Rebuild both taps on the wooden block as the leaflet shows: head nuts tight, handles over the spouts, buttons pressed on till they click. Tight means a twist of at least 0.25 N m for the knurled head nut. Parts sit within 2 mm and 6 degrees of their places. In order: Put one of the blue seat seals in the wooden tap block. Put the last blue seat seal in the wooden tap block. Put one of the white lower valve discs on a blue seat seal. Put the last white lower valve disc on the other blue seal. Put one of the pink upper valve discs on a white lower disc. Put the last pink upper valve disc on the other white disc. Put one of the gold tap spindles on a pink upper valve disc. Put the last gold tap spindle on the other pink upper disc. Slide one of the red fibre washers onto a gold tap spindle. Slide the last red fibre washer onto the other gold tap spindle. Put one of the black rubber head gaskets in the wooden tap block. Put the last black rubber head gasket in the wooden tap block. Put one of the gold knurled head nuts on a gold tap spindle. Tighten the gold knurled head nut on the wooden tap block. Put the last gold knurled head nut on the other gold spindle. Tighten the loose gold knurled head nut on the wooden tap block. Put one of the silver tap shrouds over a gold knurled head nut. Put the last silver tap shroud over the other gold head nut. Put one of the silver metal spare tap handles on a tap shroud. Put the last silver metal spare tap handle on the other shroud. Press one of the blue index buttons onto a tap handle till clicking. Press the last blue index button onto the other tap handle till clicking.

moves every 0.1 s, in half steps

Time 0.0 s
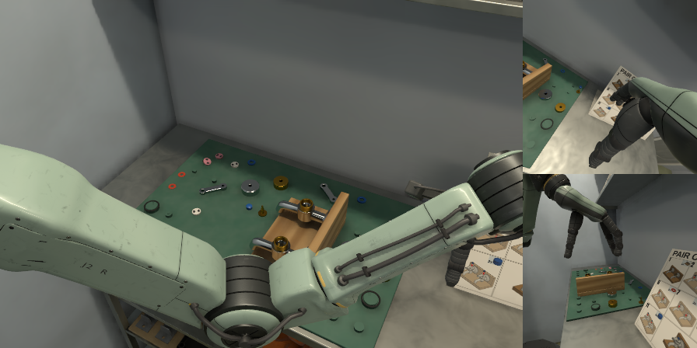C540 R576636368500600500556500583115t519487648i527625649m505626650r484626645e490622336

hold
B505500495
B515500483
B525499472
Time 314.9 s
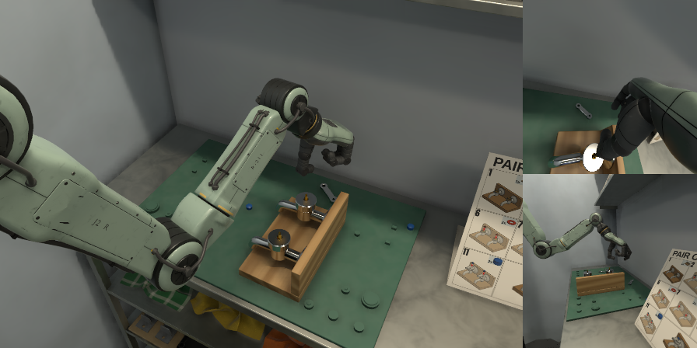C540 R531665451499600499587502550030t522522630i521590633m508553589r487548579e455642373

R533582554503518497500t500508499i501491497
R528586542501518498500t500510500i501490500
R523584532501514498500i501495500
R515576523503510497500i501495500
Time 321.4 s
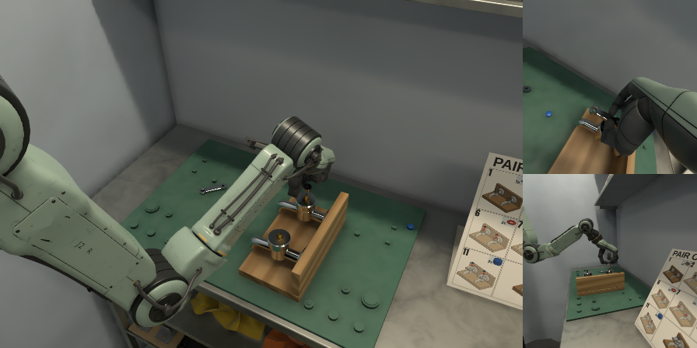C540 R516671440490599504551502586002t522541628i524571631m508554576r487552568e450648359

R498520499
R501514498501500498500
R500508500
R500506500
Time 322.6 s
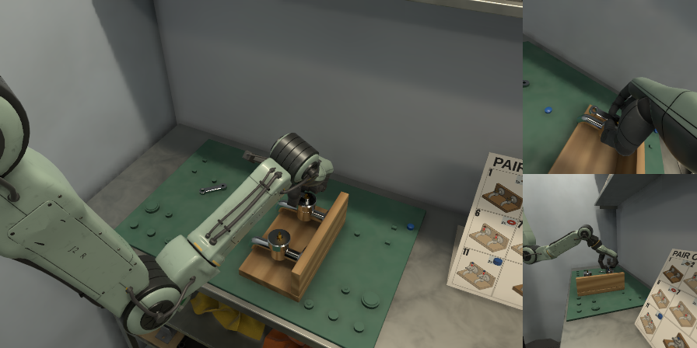C540 R516678440491599506551500586002t522541628i524571631m508554576r487552568e447649357

hold
R500500500500502500500
R500500500500504497500
R499500502495504490500
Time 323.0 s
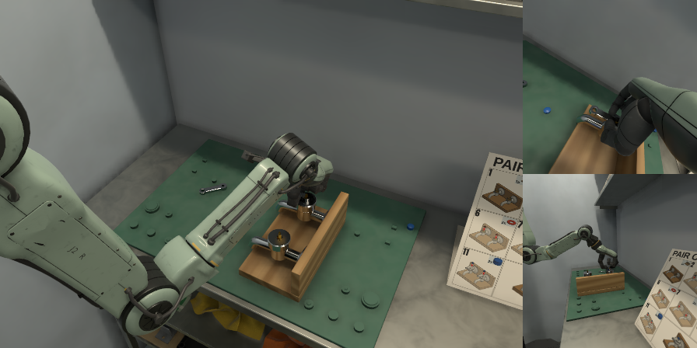C540 R516678440493600505552499585002t522541628i524571631m508554576r487552568e446649356

R497498503490502484500t501505498i501494497
R496498502490500481500t500502499i500498499
R497500500490498484500t500499500i500501500
hold
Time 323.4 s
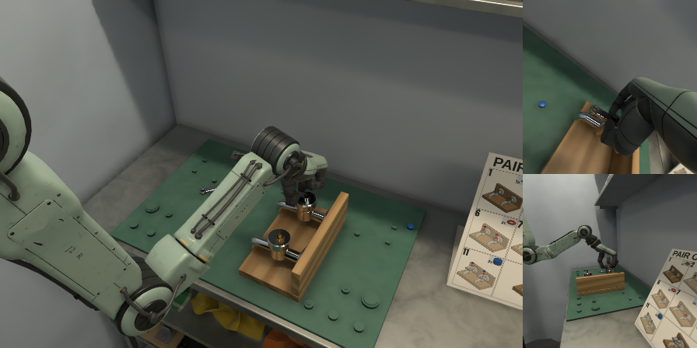C540 R516678440505600498552499585004t522540628i524572631m508554576r487552568e443650356

R500500500500500497500t500499500i500501500
Rt500499500i500501500
R500498500t500497500i500503500
R500494500t500497500
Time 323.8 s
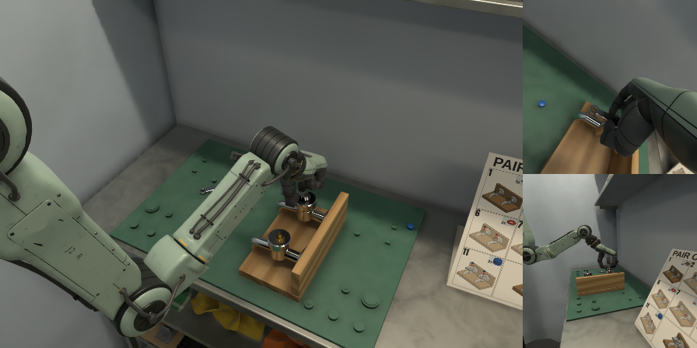C540 R516678440506600498552499585006t522539628i524574631m508554576r487552568e443650356

R500488500t500498500m500499503r500499502
R502484501m500499507r500497507
R500484500m500500507r500497508
R500490500m500500507r500498508
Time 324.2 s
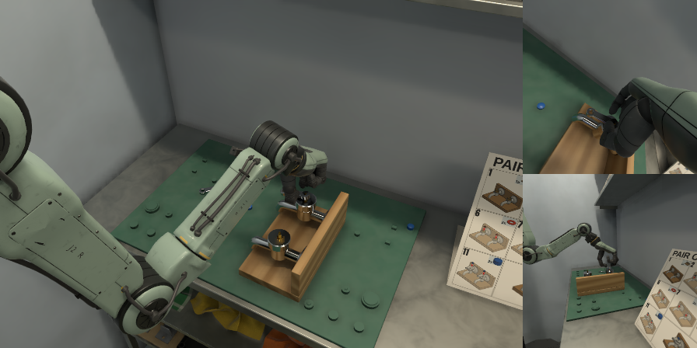C540 R516674440506600498552498585008t522537628i524575631m508553583r487549575e444650357

Rm500500507
Rr500500503
Rm500500503
R498498499r500500501
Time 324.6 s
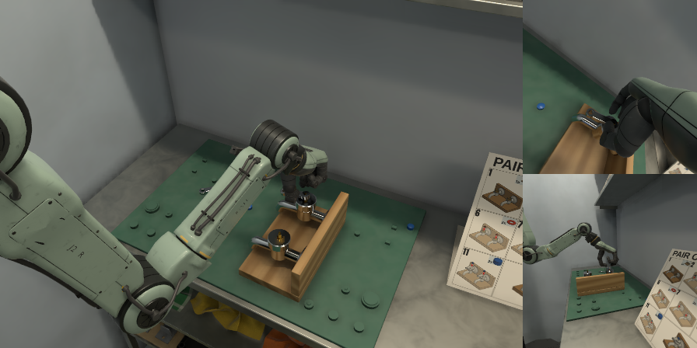C540 R516674440506600498552499585008t522537628i524575631m508553589r487549579e444650357

R496490502m500500501
R490482505
R477478515499494502500
R458482525499486502500t500501501
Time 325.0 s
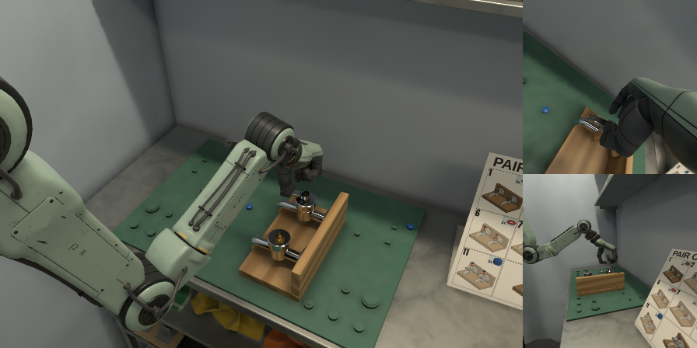C540 R514671441505600498551499586008t522537628i524575631m508553589r487548579e444649358

R439494535499478502500
R428508541499472502500t500501500
R426516545499466504500
R428520541499464504500
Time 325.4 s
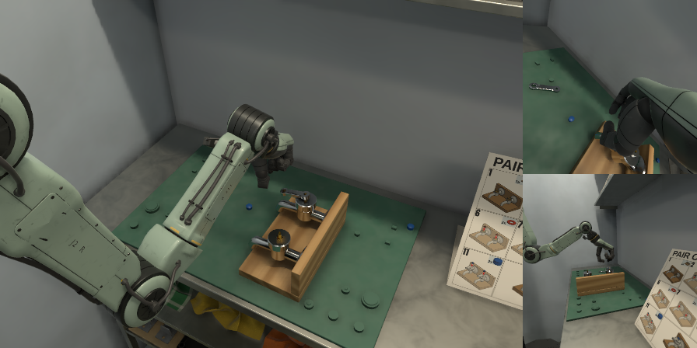C540 R497672451504600498528501596007t522538629i524575631m508553589r487548579e442649360

R432524540500466503500
R434528538502466504500
R434528538500464506500
R434530538500464506500
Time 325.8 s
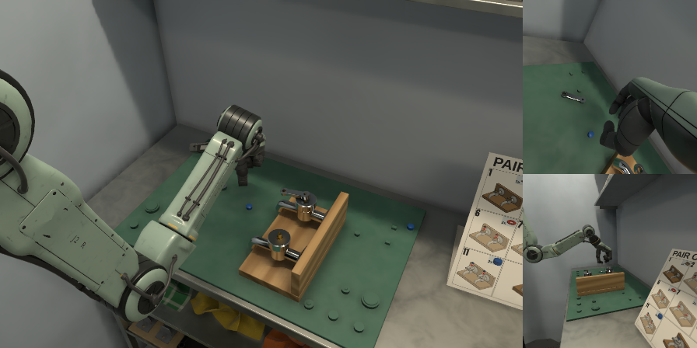C540 R482678460503600498501502600007t522538629i524575631m508553589r487548579e441649362

R434536538502464504500
R434540538502466504500
R435542539502470504500
R441544536502474501500
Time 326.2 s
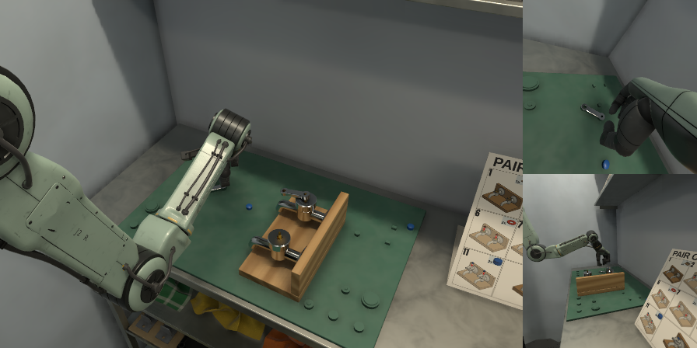C540 R469686467501600499479501598007t522538629i524575631m508553589r487548579e440648366

R450542528502480501500
R461536522502488501500
R474526515
R485518508
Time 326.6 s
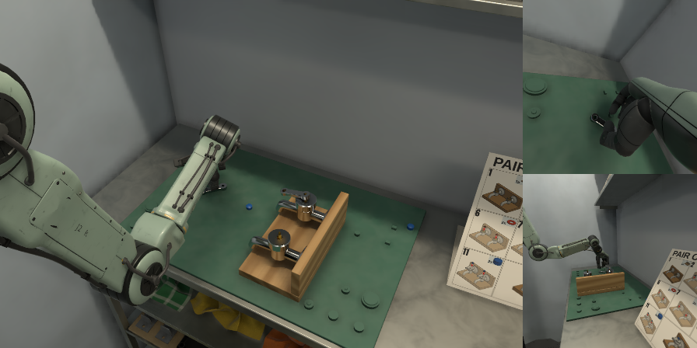C540 R459695473501600499469501595007t522538629i524575631m508553589r487548579e438648368

R495510503502500501500
hold
R500500500
hold
hold
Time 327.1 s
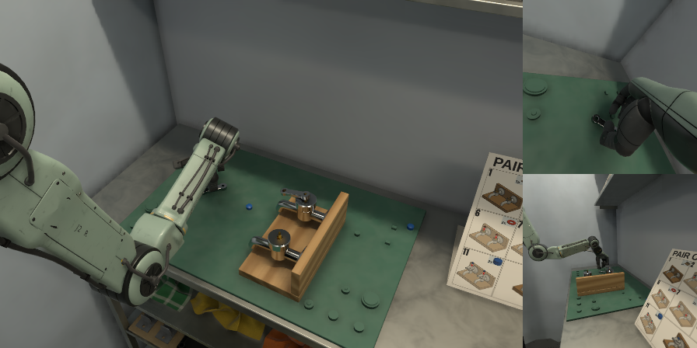C540 R459695473500600500469501595007t522538629i524575631m508553589r487548579e438648368

R500508500
R500518500502502501500
R499526502
R500528503
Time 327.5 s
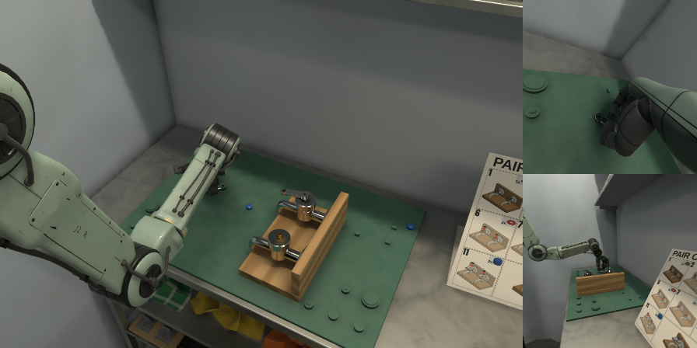C540 R458699473500600500470500595007t522538629i524575631m508553589r487548579e438648367

R500524500
R500516500
R500512500
R500506500
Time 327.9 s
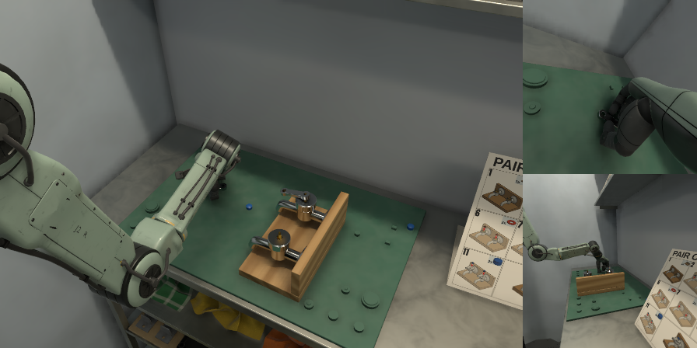C540 R458703473500600500470500595007t522538629i524575631m508553589r487548579e438648367

R500502500
hold
Rt500499500i500496500
Ri500495500
Rt500499500i500495500
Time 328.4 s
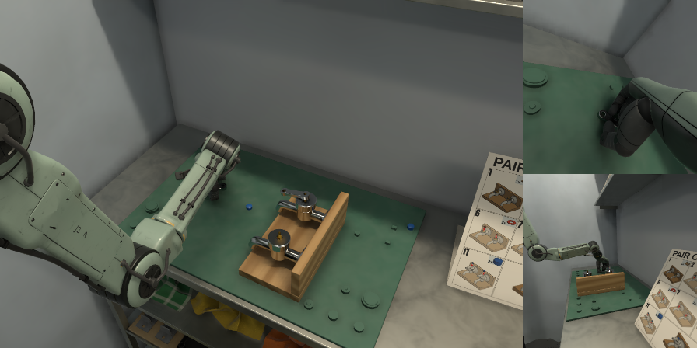C540 R458704473500600500470500595006t522537629i524572631m508553589r487548579e438648367

Ri500495500
Ri501495500
Rt500502500i500498499
Rt501505498i501497497m500500497r500500498
